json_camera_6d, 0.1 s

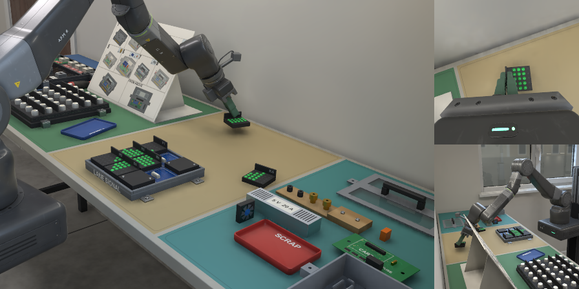R 49 -97 1444, 45 70 55, 44 36 -82, 3. Base. Camera 1327, 5 -92 -38
{"arm": {"position": [0.049, -0.097, 1.444], "rotation": [0.774, -0.616, 0.150, 0.444, 0.358, -0.821], "gripper": 0.003}, "base": [0.000, 0.000, 0.000]}

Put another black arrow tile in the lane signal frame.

{"arm": {"position": [0.036, -0.112, 1.405], "rotation": [0.811, -0.581, 0.071, 0.340, 0.370, -0.864], "gripper": 0.000}, "base": [0.000, 0.000, 0.000]}
